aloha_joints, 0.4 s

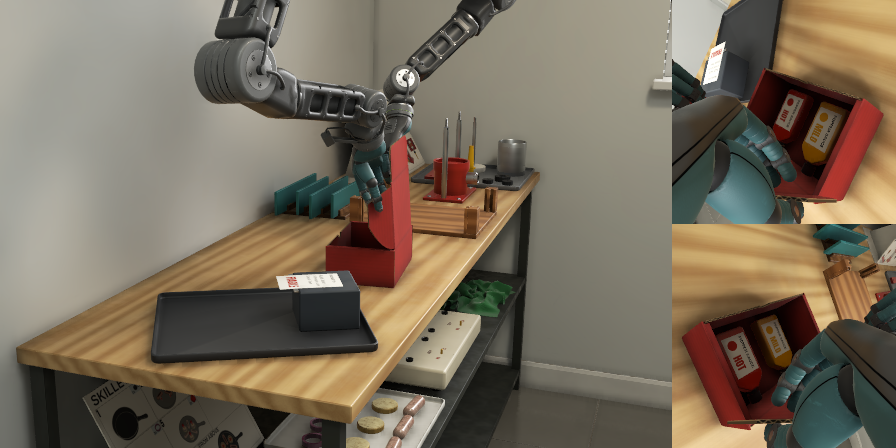R joints 11 39 -98 121 15 -52 -57, 36 -12 178, 35 11 -93, -76 62 -21, 16, tips 16 31 123, 21 60 123, 4 64 124, -12 65 122. L joints -37 67 -78 120 -66 -39 35, -81 215 180, 28 22 -93, -7 98 21, 17, tips 15 -31 124, 21 -61 124, 4 -65 124, -12 -67 122. Torso joints 746. Base. Camera 1115 -1362 589, -64 73 -25, 75 66 1
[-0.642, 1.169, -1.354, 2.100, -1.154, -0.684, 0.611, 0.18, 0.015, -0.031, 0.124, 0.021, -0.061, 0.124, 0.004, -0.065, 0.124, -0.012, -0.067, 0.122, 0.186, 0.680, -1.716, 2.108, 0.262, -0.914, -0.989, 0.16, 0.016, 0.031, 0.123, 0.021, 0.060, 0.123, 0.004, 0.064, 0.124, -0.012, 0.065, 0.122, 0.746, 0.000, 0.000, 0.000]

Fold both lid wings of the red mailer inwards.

[-0.734, 1.037, -1.303, 2.061, -1.233, -0.895, 0.931, 0.00, 0.016, -0.043, 0.120, 0.021, -0.057, 0.123, 0.004, -0.062, 0.124, -0.012, -0.065, 0.121, -0.094, 0.673, -1.566, 2.096, -0.117, -0.883, -0.574, 0.00, 0.017, 0.046, 0.119, 0.020, 0.054, 0.122, 0.004, 0.060, 0.123, -0.012, 0.061, 0.120, 0.746, 0.000, 0.000, 0.000]
